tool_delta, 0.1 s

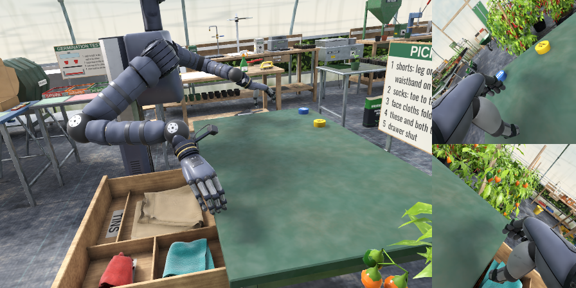R -43 432 648, 20 97 -16, 40 -23 -89, 78, tips 14 0 124, 22 93 125, 4 93 125, -12 94 122, -27 91 108. L 227 402 1483, 24 97 3, -96 24 -13, 77, tips 15 -1 125, 21 -93 126, 4 -93 126, -12 -94 122, -27 -95 107. Base. Camera 1317, -3 38 92, 100 9 0

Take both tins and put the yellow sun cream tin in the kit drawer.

R537499498502501490499t500501500i500500500m500500500r500500500l499504498 L499492500500500500500t500501500i500500500m500500500r500500500l500500500 B500500500
